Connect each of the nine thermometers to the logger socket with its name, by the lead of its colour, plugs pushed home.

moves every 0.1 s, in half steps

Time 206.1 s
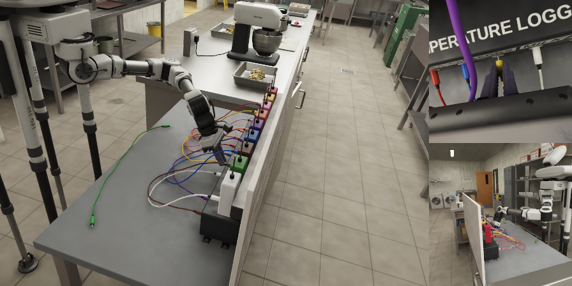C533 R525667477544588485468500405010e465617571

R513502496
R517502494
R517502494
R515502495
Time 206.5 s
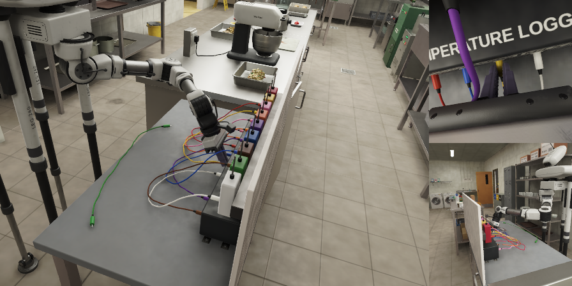C533 R527667477543589485468500405010e466617570

hold
hold
R506502498
R502502499
R500502500
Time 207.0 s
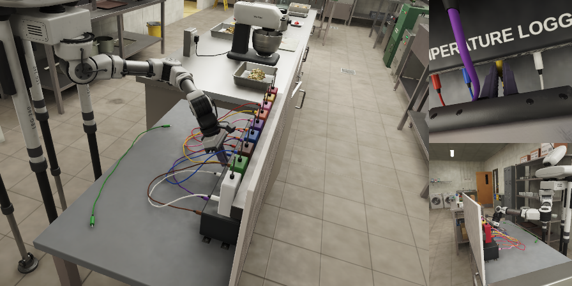C533 R527667477544589485468500405010e466617570

R498502501499500498513
hold
hold
hold
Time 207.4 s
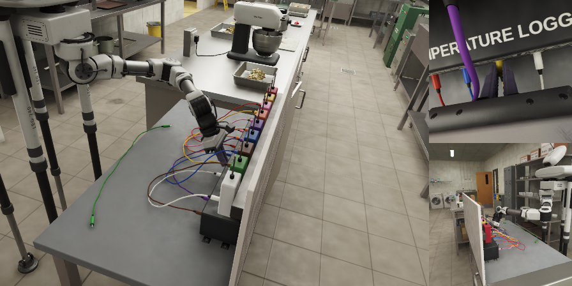C533 R526667477545588485468500405017e466617570

hold
hold
hold
R498494501
R492488501
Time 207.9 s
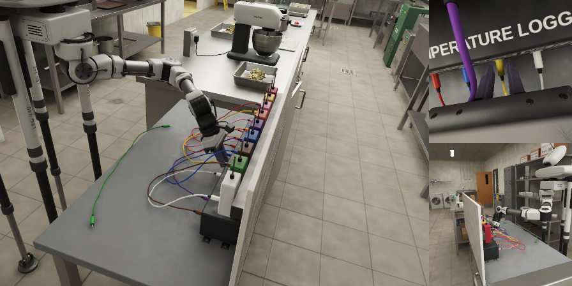C533 R526666477545588485468500405023e466617570

R480476496
R465464488500502500500
R441452475500510500500
R423446462499518498500
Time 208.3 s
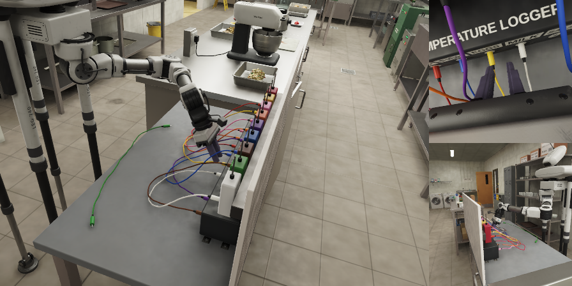C533 R517659474544588483464500407023e466614571

R409448452499526498500
R404456445499530498500
R401466440499532498500
R397474436497532499500
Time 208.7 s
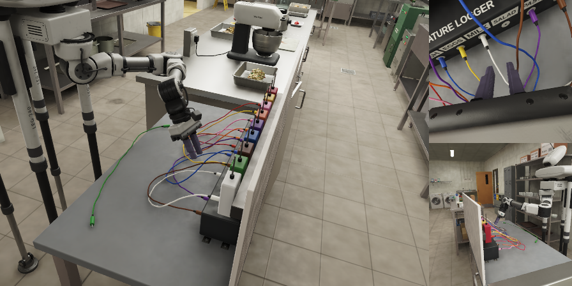C533 R498650463541587473446500416023e467610569

R397480435497530499500
R397486435497530499500
R396494433497532497500
R396498433497532497500
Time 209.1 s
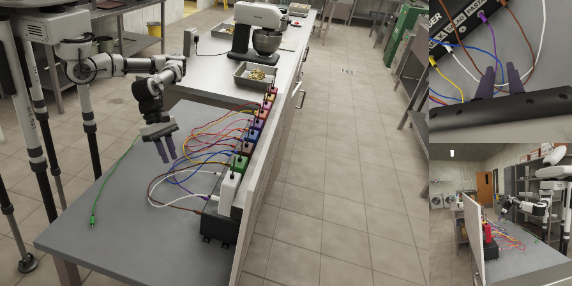C533 R476648450536586463429500430023e472609561

R396506433497532499500
R398510432497530499500
R398518432497530499500
R399522434497532499500
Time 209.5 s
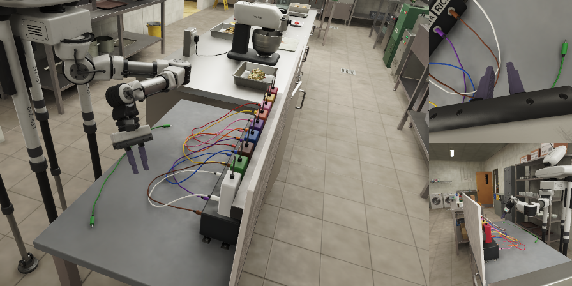C533 R456650436529585455416500446023e477610546

R399530436497532499500
R399536436497532499500
R402544437496532499500
R409550441496530499500
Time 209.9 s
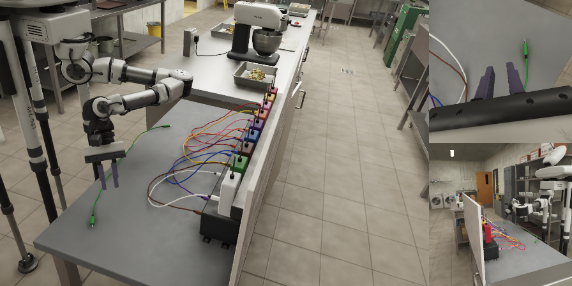C533 R436658424519583448406500466023e480614528

R428552454498522501500
R447548465498514501500
R470534480
R487520492
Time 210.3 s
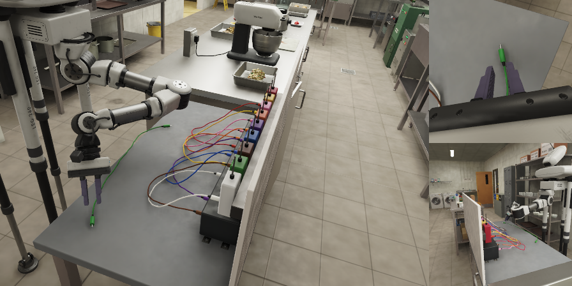C533 R426666418514583446403500474023e479620517

hold
hold
hold
R502506487
R502512474
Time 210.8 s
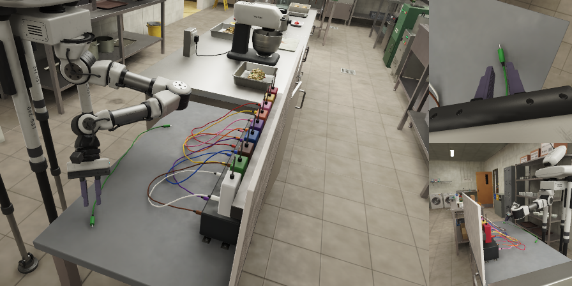C533 R426667417514583446403500474023e479621516

R503518470
R504520473
R504522480
R502526487
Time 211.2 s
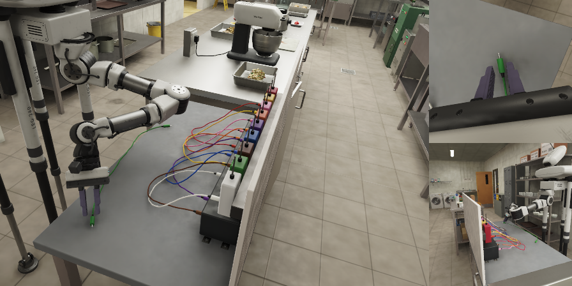C533 R427671412514583446403500474023e478623512

R501522491
R503516495
R501508497
hold
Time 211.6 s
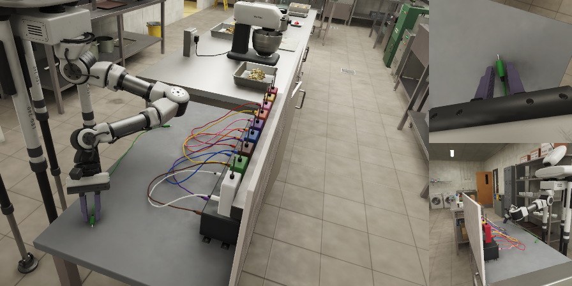C533 R427675410514583446403500474023e477625512

hold
R500500500500500500477
hold
hold
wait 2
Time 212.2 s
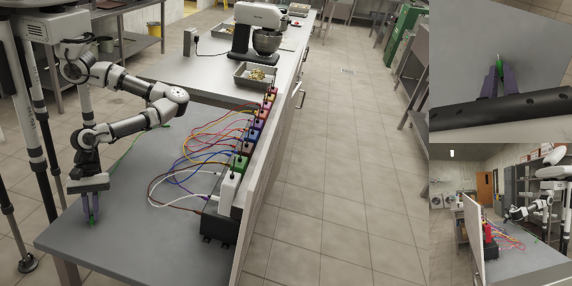C533 R427675410514583446403500474011e477625512

hold
hold
hold
R502492499
R504482501
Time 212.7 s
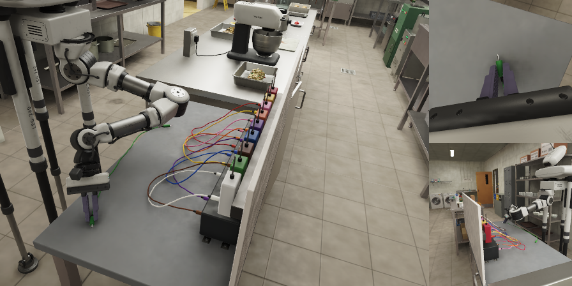C533 R427674410514583446403500474010e477625512

R514464504500498500500
R529450505500494500500
R553440508500482500500
R577438511500472500500
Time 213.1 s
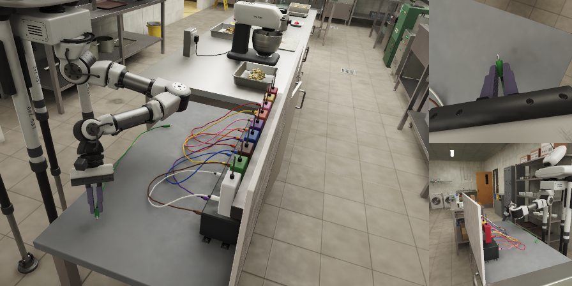C533 R433665411517583447405500469010e479620514

R593442516500464500500
R600448518500464500500
R602454517500464500500
R604458517500464500500
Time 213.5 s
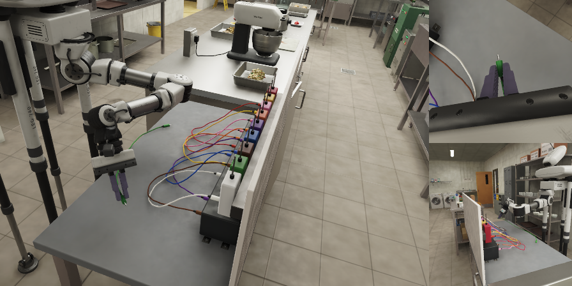C533 R452655414529583452415499447010e480615521

R607462518501462497500
R607464518501462497500
R609466517500464500500
R608466516500464500500
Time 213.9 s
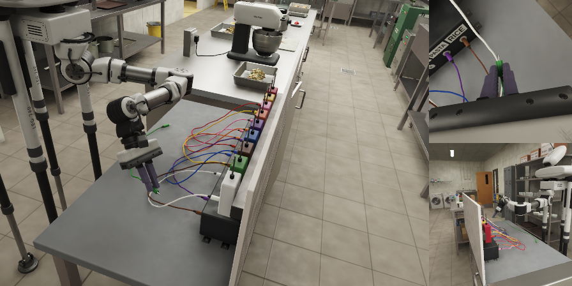C533 R471648417539583461429500429010e481610525

R608468516500464500500
R605468514499464498500
R607470514499464498500
R607474512499464498500
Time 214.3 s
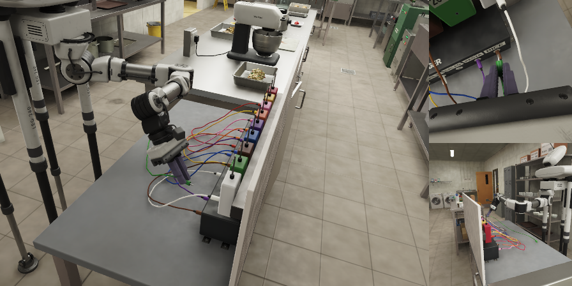C533 R496641420548583473452500412010e481606525

R597480508500470500500
R583486503500478500500
R556492499499488498500
R532498496
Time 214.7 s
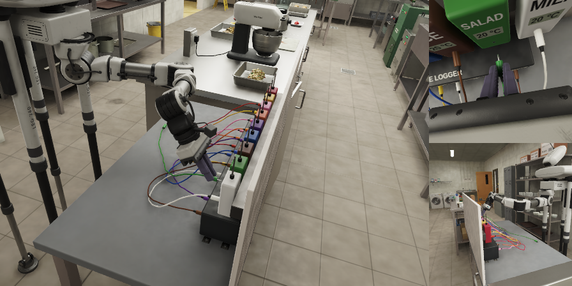C533 R511638421552583481466500406010e481604522

hold
hold
hold
R500500500
hold
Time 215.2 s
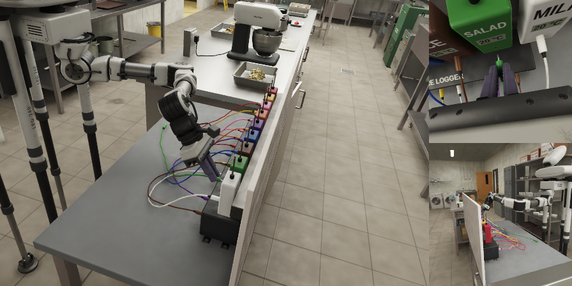C533 R514638421553583481467500406010e481604522

R506500498500498500500
R510500497500496500500
R512500498
R512500498
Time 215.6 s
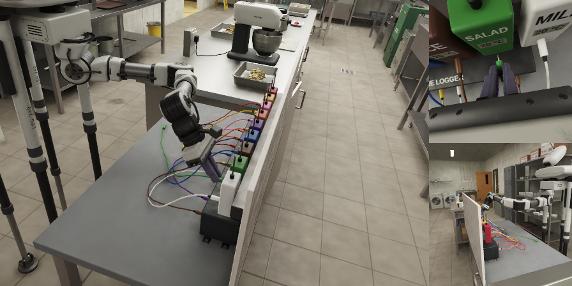C533 R515638420553583482469500405010e481603521

R511500496
R511500496
R515500495
R517500494
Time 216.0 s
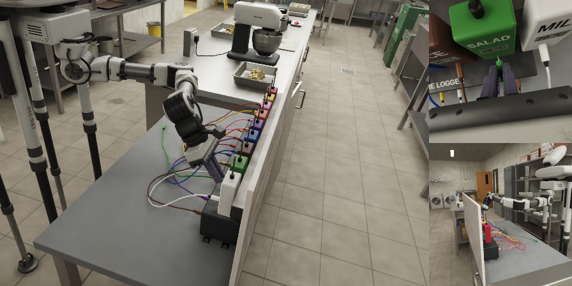C533 R518638419553583482468500405010e481603520

R521502493
R521502493
hold
R512502498
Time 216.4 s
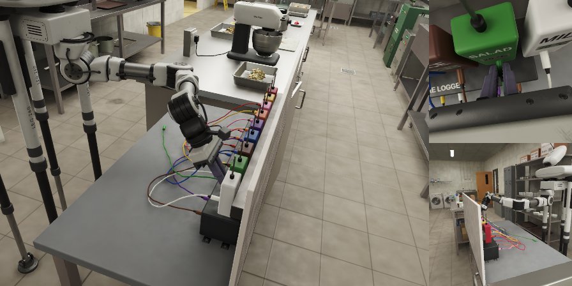C533 R520638418552583482468500405010e481603518

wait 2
R506502500499500498500
R503502501
hold
R501502502500500500513
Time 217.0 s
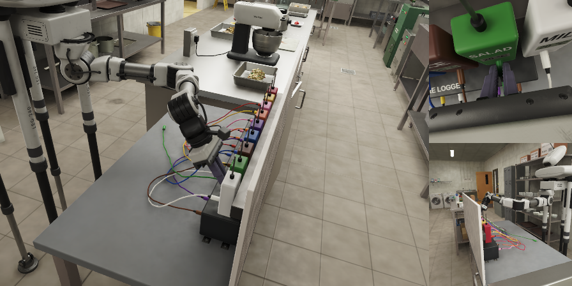C533 R520638418553583482468500405010e481603519

hold
hold
hold
R497498499
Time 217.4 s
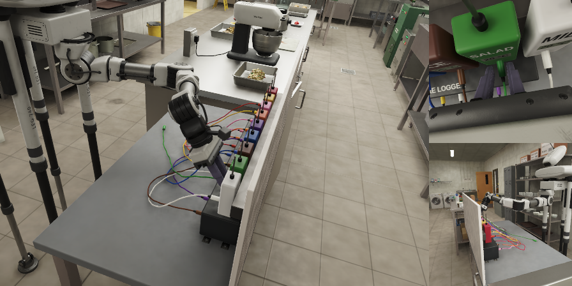C533 R520638419553583482468500405023e481603519

R494492500
R490486503
R487478511
R481472521500498500500
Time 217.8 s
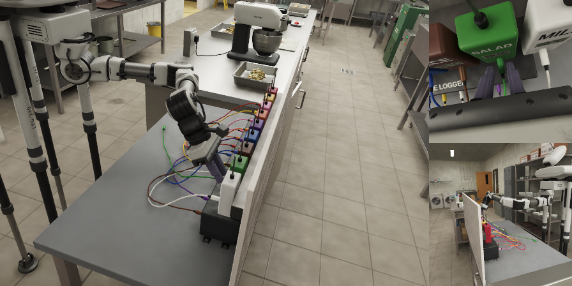C533 R518635420553583482468500405023e481602520

R476472542500490500500
R470480564501482502500
R471490581501472502500
R472500589501466504500
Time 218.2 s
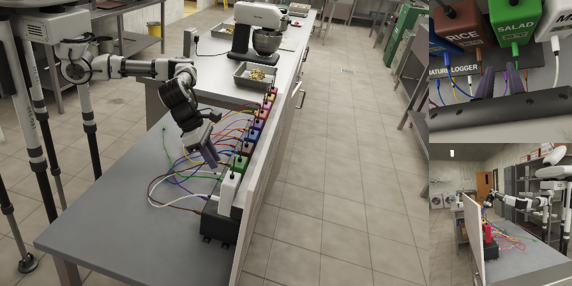C533 R513631431554583488479500402023e481600527

R473508591501462504500e494480548
R472512589501460504500e491452556
R474514588501460504500e486434555
R474516588499460504500e482434550
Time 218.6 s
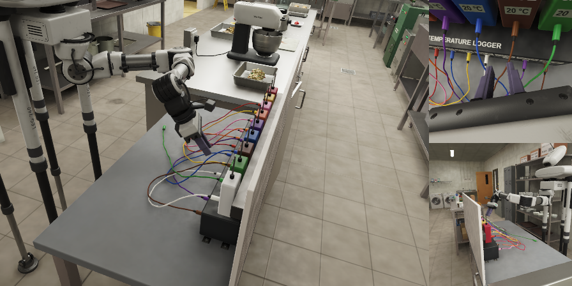C533 R508633447554584501502500400023e479593538

R472518589499460504500e479436551
R472520589499460504500e478448549
R469522588499460504500e476452543
R471522587499460504500e477464545
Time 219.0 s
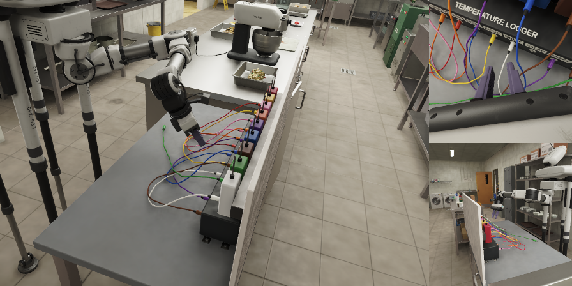C533 R502637467548586516532499405023e475582548

R469522586499460504500
R469524586499460504500
R466524584499462503500e478500549
R466524584499462503500e470476550
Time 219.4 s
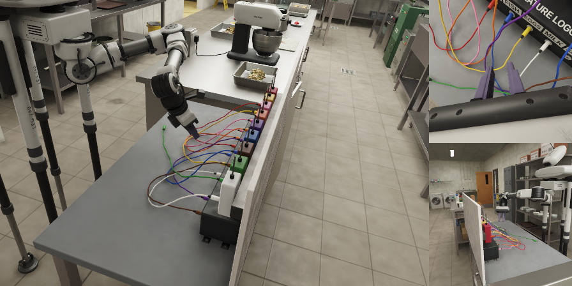C533 R496642484540587527557500418023e470580558

R466524583499462503500e467474548
R464526583497460503500
R463528581497460503500
R463528581497460503500
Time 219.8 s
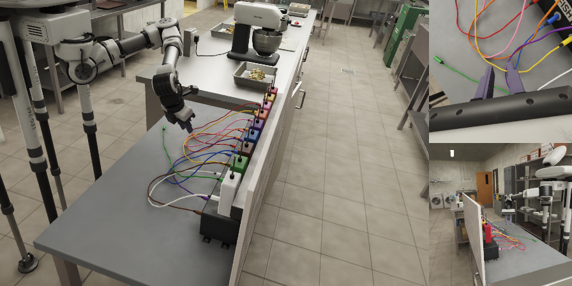C533 R489647501530589535577499436023e464577569

R461528580497462503500
R458528579497462503500
R458530577499462503500
R455530575499460503500
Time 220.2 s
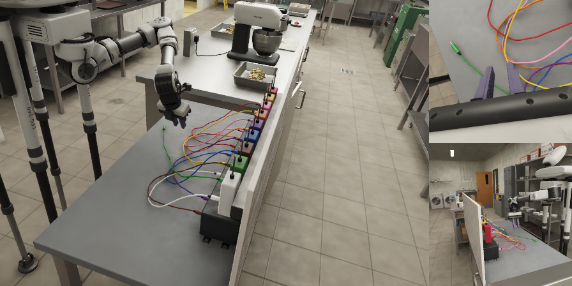C533 R482652515520590539590499456023e455580581

R453532574496460501500
R450532573496460501500
R447536570496462501500
R445538564498464501500
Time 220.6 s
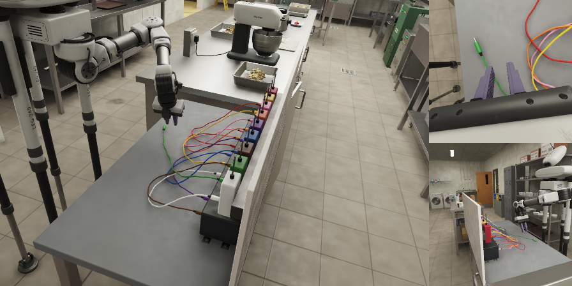C533 R471660531506591541599500486023e444583592

R449540550498474501500
R459536534498486501500
R476526518
R490514507500498500500
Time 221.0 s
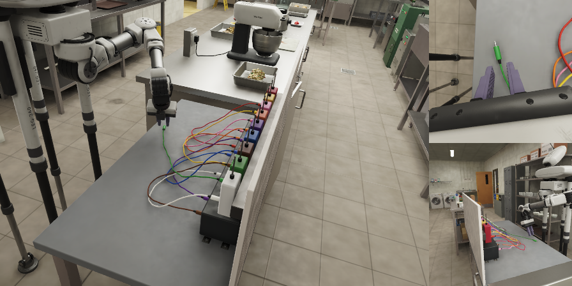C533 R463666539501592540600500498023e436586599

R498506501
hold
hold
hold
R500506515
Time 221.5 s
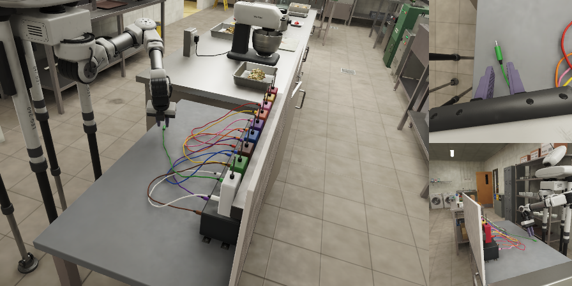C533 R463667539501592540600500499023e436587599

R500514527500498500500
R500520532
R500522527500498500500
R500524519
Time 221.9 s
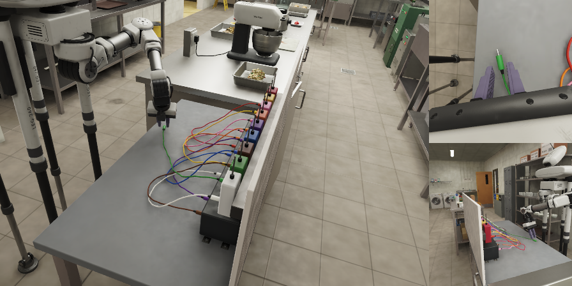C533 R463671545500592540600500500023e432587601

R500526513
R500522506
R499516504
hold
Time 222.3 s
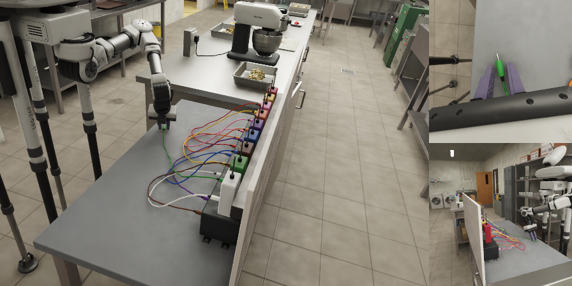C533 R463675547500592540600500500023e431590602

R501502502
hold
R500500500500500500477
R500500500
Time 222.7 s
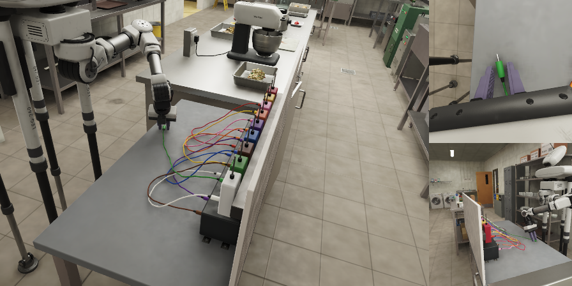C533 R463676547500592540600500500023e431590602

hold
hold
hold
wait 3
R499492498
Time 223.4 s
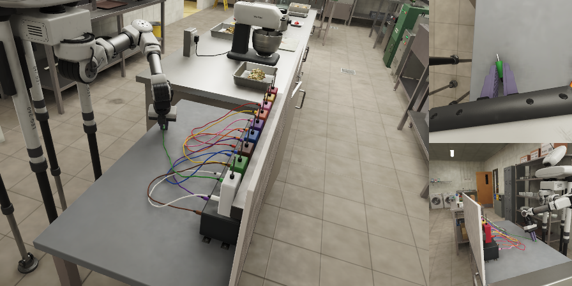C533 R463676547500592540600500500010e431590602

R501480496
R504456486500502500500
R509438476500506500500e511474488
R514424460500516500500e521466481
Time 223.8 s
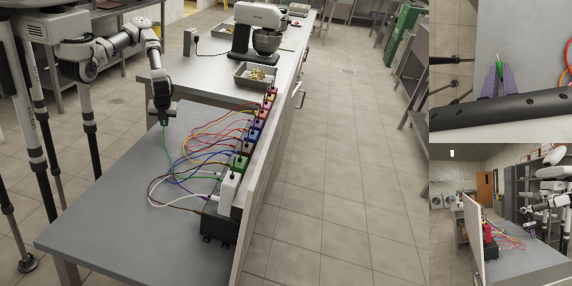C533 R464668544501592540600500498010e431586601

R519422450500528500500e527462474
R521426441500536500500e534462468
R522430438501538502500e538464467
R523438434501538502500e545472462
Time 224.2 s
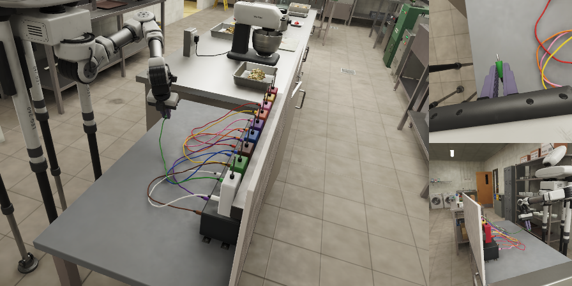C533 R467653533510591539597500476010e438578595

R526444431500538500500
R529450426500538500500
R529454421500538500500
R529458419500540500500
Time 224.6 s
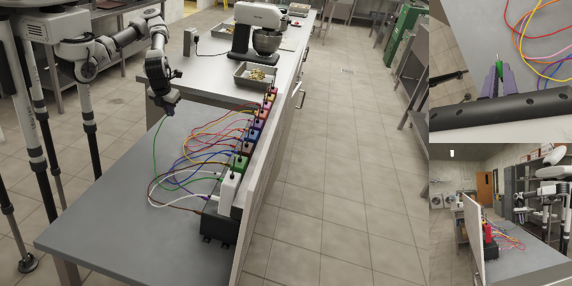C533 R473642518520591536587500451010e448573586

R528464417500540500500
R529470415500538500500
R531476412500538500500
R532480412497538499500
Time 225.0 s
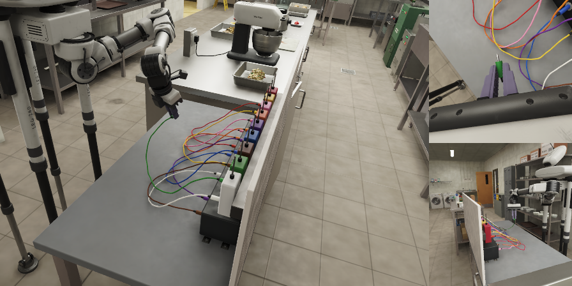C533 R477636504527591530573501432010e457571574

R531486412497540499500
R531494412500540500500
R532500410500538500500
R532508410500538500500e539518439
